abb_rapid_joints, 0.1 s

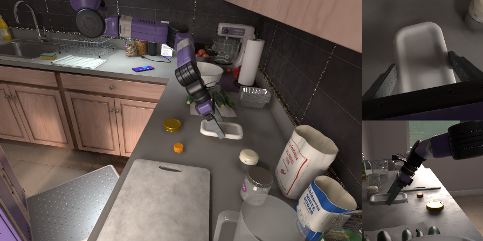R joints 25 86 102 99 134 75 -89, 587 -597 53, 42 -42 -80, -71 -70 0, 97. Torso joints 466. Camera 11 -1025 509, 55 65 -53, 79 -61 7
MoveAbsJ [25.0,85.8,102.4,99.3,133.6,74.8,-88.8], vmax, fine, tool0;
g_MoveTo 97.1;
Set_torso [466.2];

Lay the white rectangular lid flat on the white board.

MoveAbsJ [25.7,88.1,101.6,99.9,131.2,75.6,-89.0], vmax, fine, tool0;
g_MoveTo 88.0;
Set_torso [464.9];
